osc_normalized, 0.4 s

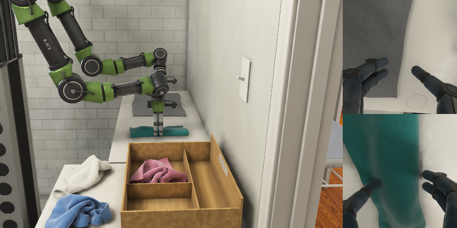R 540 -12 28, 0 0 -100, 1 -100 0, 76, tips 0 -47 146, 12 46 147, -12 47 147. L 561 238 72, 0 0 -100, 0 -100 0, 38, tips 0 29 145, 12 -27 146, -12 -27 146. Base. Camera 494 -1484 602, 7 94 -32, 100 -7 1

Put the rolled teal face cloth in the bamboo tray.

[0.000, 0.001, -0.020, 0.000, 0.000, 0.000, -0.22, 0.000, 0.000, 0.000, 0.000, 0.000, 0.000, 0.000, 0.000, 0.000, 0.000, 0.000, 0.000, 0.000, 0.000, 0.000, 0.39, 0.000, 0.000, 0.000, 0.000, 0.000, 0.000, 0.000, 0.000, 0.000, 0.000, 0.000, 0.000]
